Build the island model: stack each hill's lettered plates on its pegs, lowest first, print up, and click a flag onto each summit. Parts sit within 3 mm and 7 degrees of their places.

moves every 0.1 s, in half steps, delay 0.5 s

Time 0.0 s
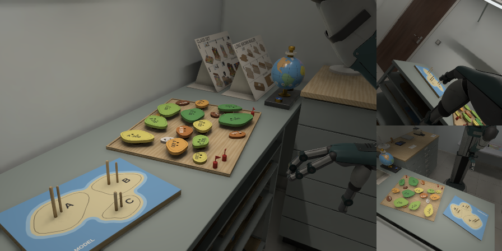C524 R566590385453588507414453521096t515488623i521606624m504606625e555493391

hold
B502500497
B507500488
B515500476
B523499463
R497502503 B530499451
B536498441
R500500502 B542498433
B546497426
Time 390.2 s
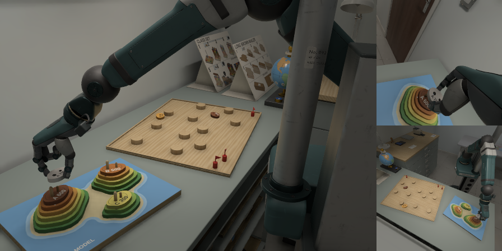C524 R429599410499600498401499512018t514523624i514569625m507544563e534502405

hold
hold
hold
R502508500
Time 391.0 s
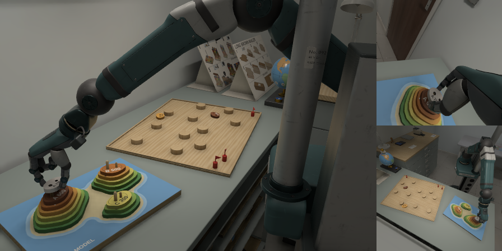C524 R426606410499600499401499510018t514523624i514569625m507544563e530507405

hold
hold
Rt500515496i503483495
Rt500505499i501494499
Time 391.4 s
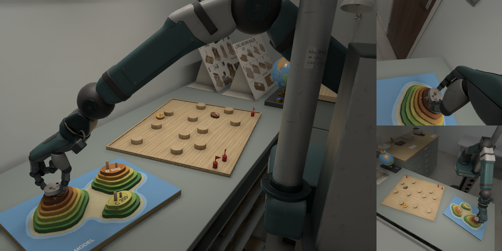C524 R426608410499600499401499510018t514524624i515568625m507544563e529508405

Rt500499500i500501500
Rt500497500i499503500
Rt500495500i500505500
R500500500t501490500i501510500m500499505
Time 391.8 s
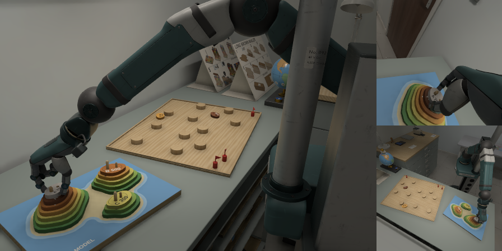C524 R426610410499600499401499510018t514524624i514568625m507544563e529509405

Rt501493500m500500506
Rt501496500i500505500m500500506
Ri500501500m500500506
Ri500499500m499499505
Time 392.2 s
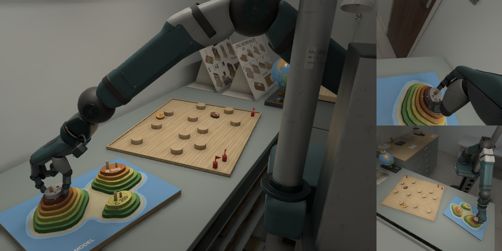C524 R426610410499600499401499510020t514522624i515571626m507544563e529509405

R500496502
R506476509504496501500m500500502
R517458521509492502500
R540460548519486502500
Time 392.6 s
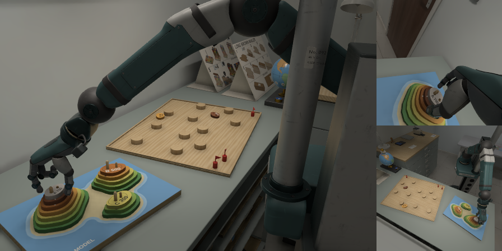C524 R426610410499600499401499511033t515514624i515580626m507544569e529509405

R560478574527478502500
R573490592535474502500
R575494595537474502500
R575496594537476500500
